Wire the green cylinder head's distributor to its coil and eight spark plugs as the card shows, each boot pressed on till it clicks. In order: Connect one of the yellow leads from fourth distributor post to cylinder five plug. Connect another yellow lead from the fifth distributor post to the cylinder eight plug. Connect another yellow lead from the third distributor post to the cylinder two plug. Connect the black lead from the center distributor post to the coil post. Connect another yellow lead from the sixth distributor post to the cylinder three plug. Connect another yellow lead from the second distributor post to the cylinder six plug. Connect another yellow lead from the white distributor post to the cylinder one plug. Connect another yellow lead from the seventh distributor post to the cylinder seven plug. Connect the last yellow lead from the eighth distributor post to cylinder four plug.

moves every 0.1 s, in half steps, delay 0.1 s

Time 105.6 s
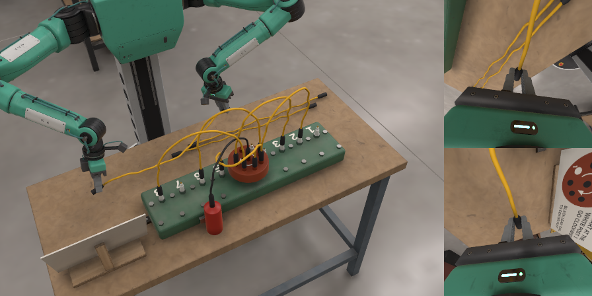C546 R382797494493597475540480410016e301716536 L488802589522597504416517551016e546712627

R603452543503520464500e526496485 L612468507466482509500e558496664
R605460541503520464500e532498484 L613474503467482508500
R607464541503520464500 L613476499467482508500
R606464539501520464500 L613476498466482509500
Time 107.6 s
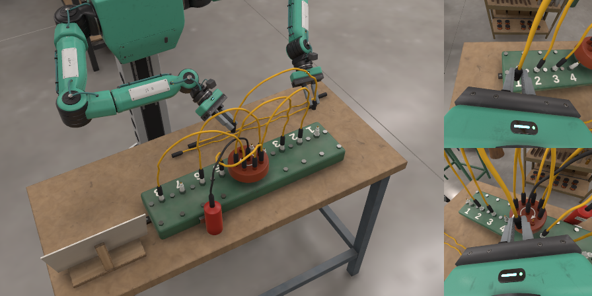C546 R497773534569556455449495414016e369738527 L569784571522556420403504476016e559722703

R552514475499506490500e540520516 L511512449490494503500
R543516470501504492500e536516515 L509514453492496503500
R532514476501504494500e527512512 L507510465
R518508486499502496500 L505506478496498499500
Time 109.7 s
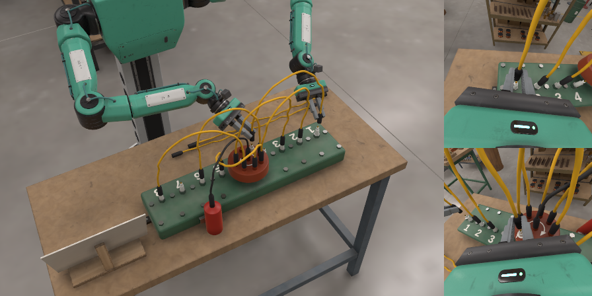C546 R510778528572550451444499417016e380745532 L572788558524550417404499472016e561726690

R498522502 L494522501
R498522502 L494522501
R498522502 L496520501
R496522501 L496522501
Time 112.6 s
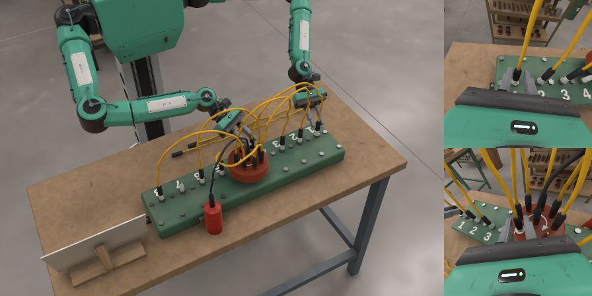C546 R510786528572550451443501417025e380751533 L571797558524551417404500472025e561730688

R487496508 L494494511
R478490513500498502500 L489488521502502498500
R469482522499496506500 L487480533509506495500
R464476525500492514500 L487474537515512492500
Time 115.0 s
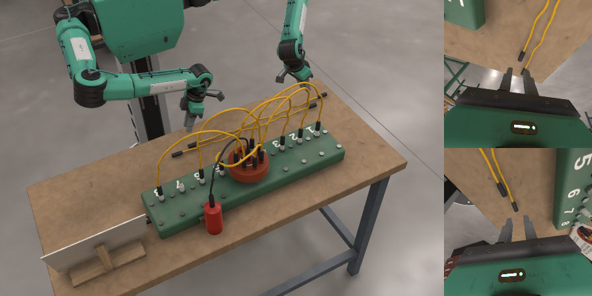C546 R449798560467593482533493406025e386721531 L567798611538592512449509586025e561716690

R484564502502492516500e517526508 L503560508515510492500e503530462
R495564495501496510500e521538511 L502562500511506495500
R501548494499498506500 L501546496506504497500
R498534498499498504500 L498530498
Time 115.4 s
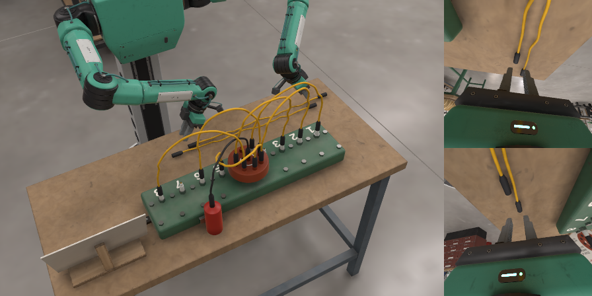C546 R445810560455587480539499408025e391727533 L568809613544587520457501590025e562720684

R498514500 L496512499
L498502502
hold
L498498500500502500500
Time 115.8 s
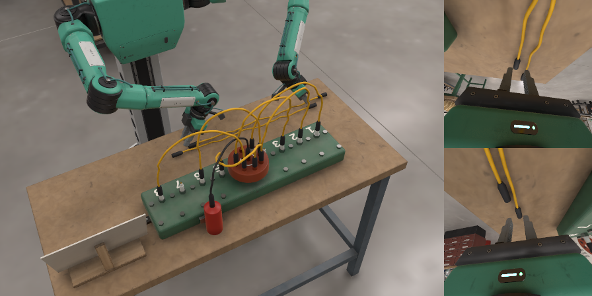C546 R445815560454586480540500408025e393731534 L568814613545587521458500591025e562721681

hold
L496496501500500500500
R496500499 L498498502
R490508497 L504506503
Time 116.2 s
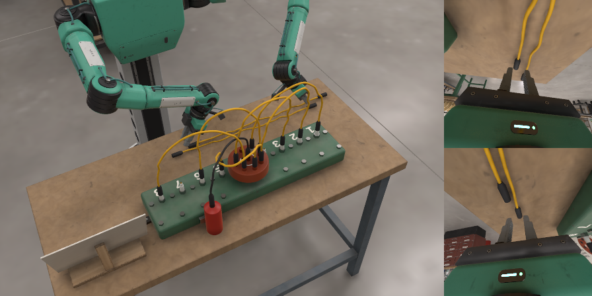C546 R445815560454586480540500408025e393731534 L568814613545587521459500591025e562721681

R485518494 L511518506
R477530491500498498500 L517528508
R473536488 L521534509
R473538488500498500500 L521536509
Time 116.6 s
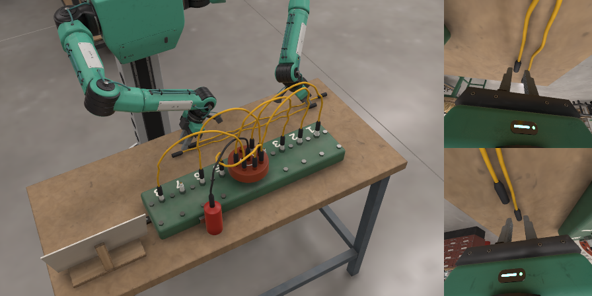C546 R442820558455587479541500409025e390733533 L571819614545587521458500591025e562723681

R479532491 L515532508
R485526494 L509526507e499518494
R488520496 L505520505e499520496
R492514499 L504512503
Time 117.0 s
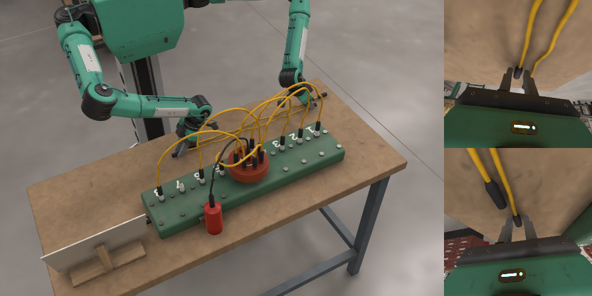C546 R439826556454586479541500409025e388736533 L575825615545587521458500591025e562726680

R494508501 L500506502
R496504499
L500502502
hold
hold
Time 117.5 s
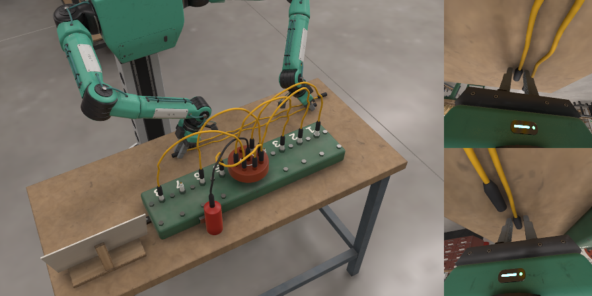C546 R438828556455587479542500409025e387737533 L575827615545587521459500591025e561727680

R496504499500500500475 L500502502500500500475
hold
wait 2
R496502499 L497500504
R498494500498502498500 L496492501
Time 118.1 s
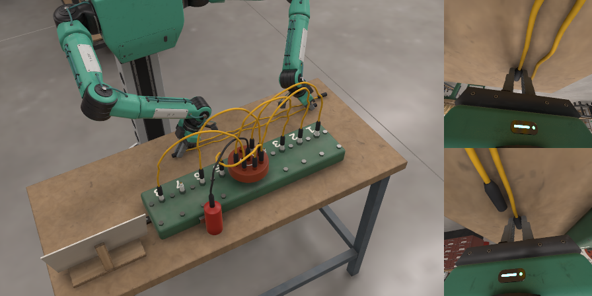C546 R438828556454587480542500409016e387737533 L575827615546587520459500591016e561727680

R498480500499504494500 L494480501497498504500
R500458500497506490500 L492456497491494505500
R500442500498508486500 L487436494487492508500
R495432493497512477500 L480422485480488513500
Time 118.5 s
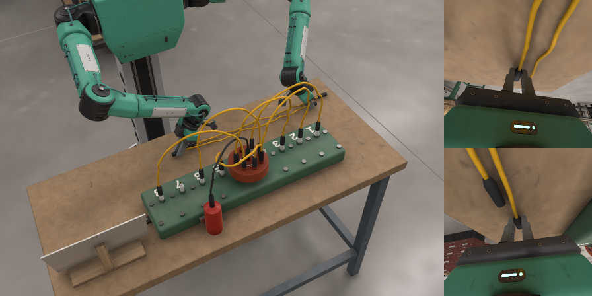C546 R439824556457588480539498408016e385735531 L575823615543588519457502590016e561726684

R489428480494518469500e433454475 L473412476475484519500
R482430467493522461500e411452474 L468404465469480522500
R479430461492524456500 L464400457464478523500
R478436457492526454500 L462406450462476525500
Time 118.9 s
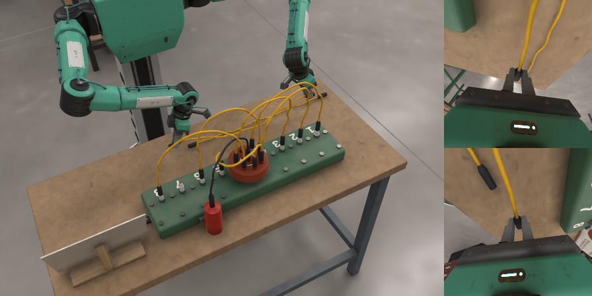C546 R437810552475595480527487404016e371725526 L570805610531595507447511584016e561722694

R481444451492526454500 L463418446462476527500
R485456445492526454500 L466434443462476527500e497490510
R490464444492526454500 L466446439462476527500e499492506
R490468440492526454500 L467452435462476527500e500496502
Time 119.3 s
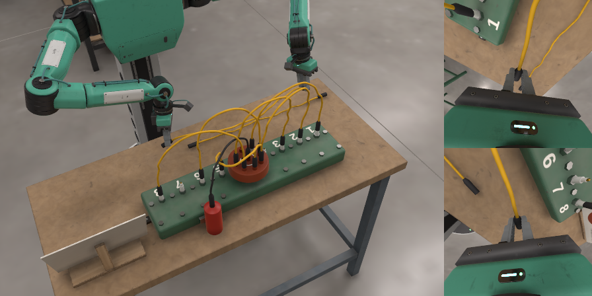C546 R434798542503597477502477403016e347721524 L563788599513598484430521568016e559720700

R492470438492526454500 L467456433462478525500e501498496
R493470434490526452500 L465458429462476525500e503500492
R495472435492526453500 L464460426462476525500e502498486
R498476439492524456500 L456466425464478525500
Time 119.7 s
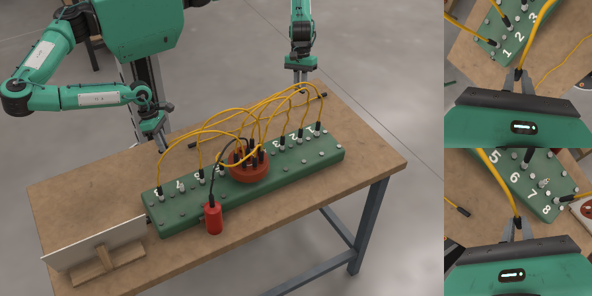C546 R433792529529590469475475406016e327724526 L556778585500591459416522549016e559719700

R501480448493522463500 L444470426467480522500
R505484462494518469500 L423480429473484517500
R508490475496514473500 L407488431478486513500
R507492481495512477500 L398490431480488511500
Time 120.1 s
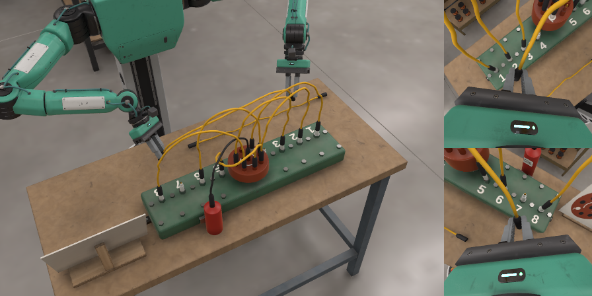C546 R433788517546578459454481413016e316729530 L545772569494579439407517532016e560719694

R506492483495512477500 L394492431480490511500e506500424
R508492485495512477500 L393492431482490512500
R508494485495512479500 L391492430482488512500
R508494485495512479500 L393492431482488512500
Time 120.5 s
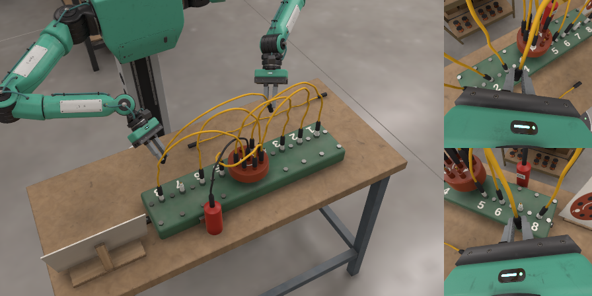C546 R436787513555569452444487418016e313734531 L524771554492569428403513523016e562720679

R508494485497512479500e497520504 L396492431482488512500
R510496483497512479500 L404494432482490512500
R515498478497510481500 L418498434482490512500
R524506473496508485500 L444506436487492508500e476540422
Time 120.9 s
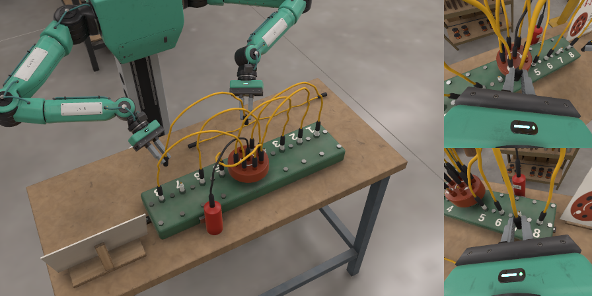C546 R438786510559559445435494424016e313739532 L502770539493559420401506514016e559727659

R531512468497506490500 L466512437489494507500e477532434
R535514466497504492500 L484514439491496505500e477526444
R533516468499504492500 L493518447494496503500e480524455
R525510477 L498510459496498501500
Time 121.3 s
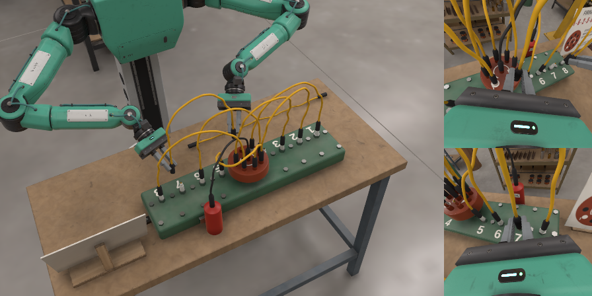C546 R444788503562552441432499427016e318745532 L494772526493552415400501509016e555734645

R516506486498502498500 L497506475498498502500
L497502492
hold
R498496502
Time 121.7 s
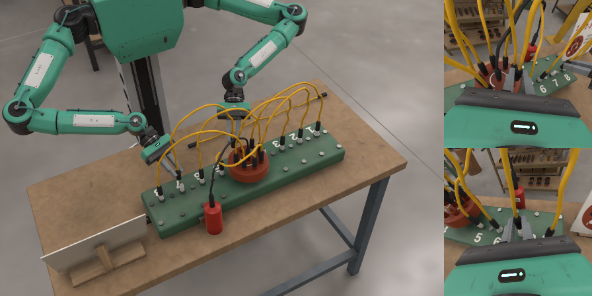C546 R448791499562550440430500428016e322747531 L493775519494551414400500507016e552737640

hold
hold
hold
R500498502 L502498502
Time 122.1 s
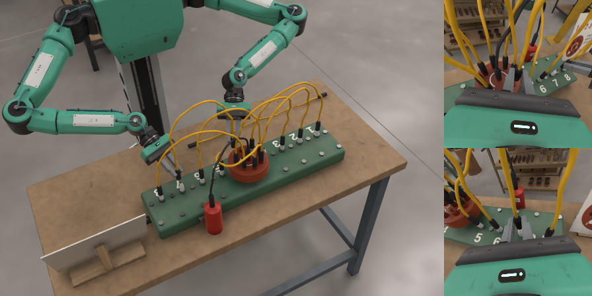C546 R448790499562550440430500428016e322747531 L493775519494551414400500507016e552737640

R501498504
hold
hold
hold
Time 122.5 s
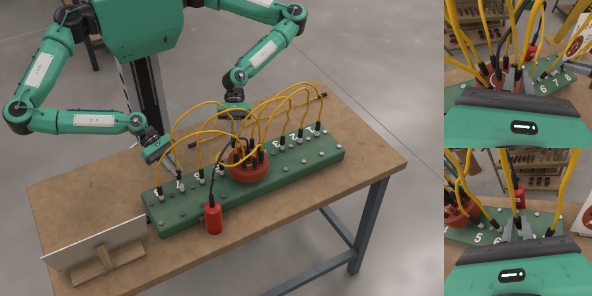C546 R448790499562550440430500428016e322747531 L494775519494551414400500507016e552737640

R500500502
R500506502500500498500 L500504502
R502512500 L502512500498500500500
R502518500 L502518498
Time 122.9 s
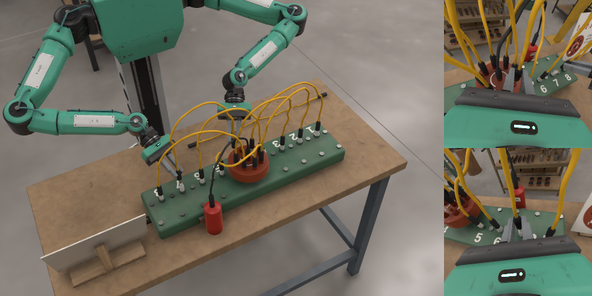C546 R448792499562550440430501428016e322748531 L494775519494550414400500507016e552737640

R504522501 L502520500498500502500
R502524502 L500522502
R500520502 L500522502
R500522502 L500522502
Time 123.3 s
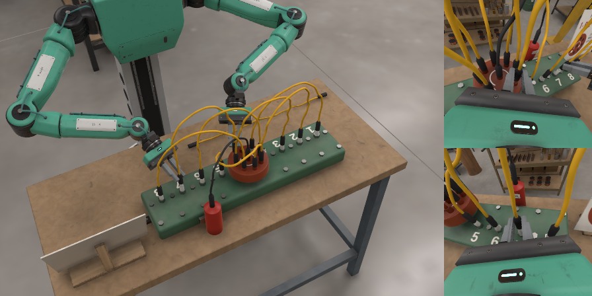C546 R449796499562550440430501428016e323751532 L494780519494549413400500507016e552740641

R498524502e508512501 L500522502
R498528502e508512501 L500532502
R500534502e508514503 L500538500
R500534502e508512503 L498536500
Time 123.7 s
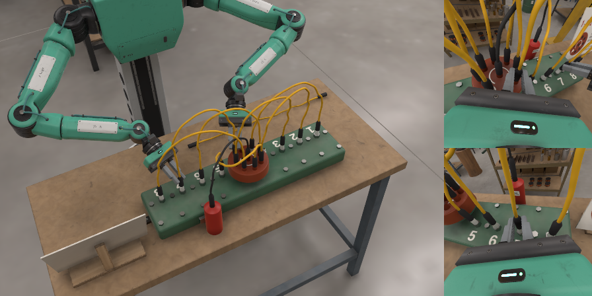C546 R449800499563548439430500428016e323754533 L495783519494547412400500507016e551744641

R500530500 L498536500
R500524500 L498524500
R500514500 L498514500
R500506502 L498506500
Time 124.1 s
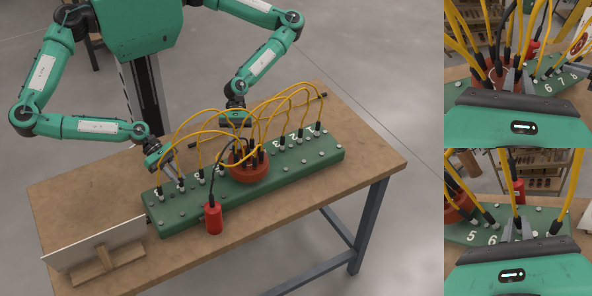C546 R449800499563548439430500428016e323755533 L495783519494547412400500507016e551745641

R498498502 L498498500
R498496502 L498496500
hold
hold
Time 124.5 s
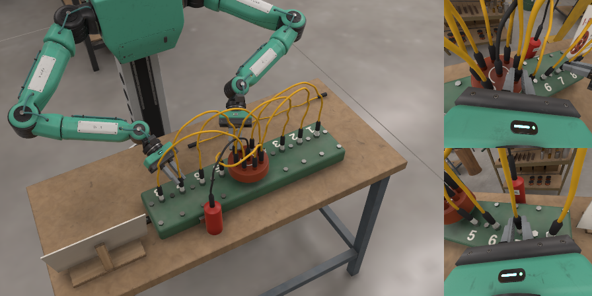C546 R449800499563550440430501428016e323753533 L495784519494549413400499507016e551744641

hold
hold
R498494502
hold
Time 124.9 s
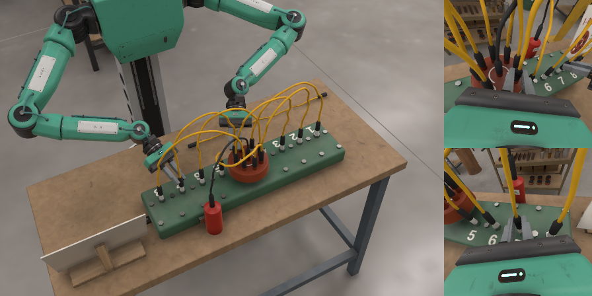C546 R449800499562550440430501428016e323753533 L495784519494550413400500507016e551743641

hold
hold
hold
R498498502500500500500
hold
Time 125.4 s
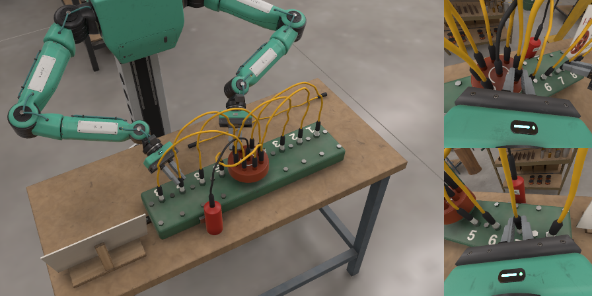C546 R449800499562550440430501428016e323753533 L495784519494550413400500507016e551743641

hold
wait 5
R498498502500500500510 L498496502500500500510
R498498502500500500509 L498496502500500500509
hold
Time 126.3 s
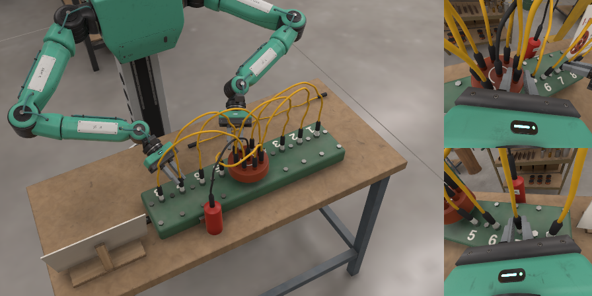C546 R449800499562551440430501428025e323753533 L494783519494550413400500507025e551743641

hold
R499498504 L499498504
R493494509498500500500 L500496512
R483488518498500502500 L501492522500500498500
R472482528499496508500 L502484543505504497500
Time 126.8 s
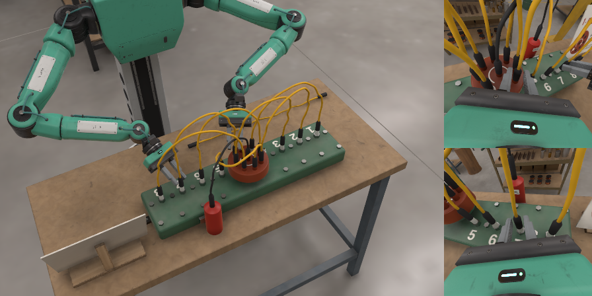C546 R449799499562550440431501428025e322753533 L494783519494550413400500507025e552743641

R466476540502490516500 L503476563511508493500
R467476548504484527500 L515476579518510488500
R476480557507480535500e502432482 L530482589525514483500
R493492562506478541500e528432476 L551500596531518480500
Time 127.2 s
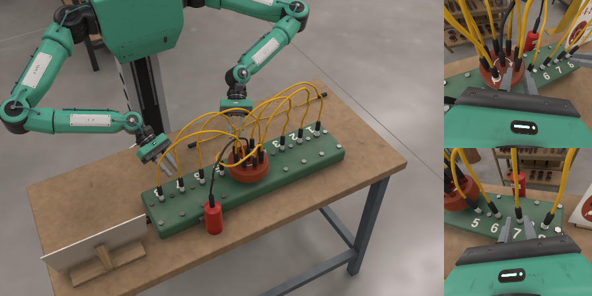C546 R442795507560558445436494424025e317746532 L496779531493556418401504512025e556736649

R511502566508476544500 L569514600536522477500
R521512569508476544500 L581524602538522477500e516442573
R523514570508476542500 L585528601538522477500
R523514570506476541500 L587530603538522477500
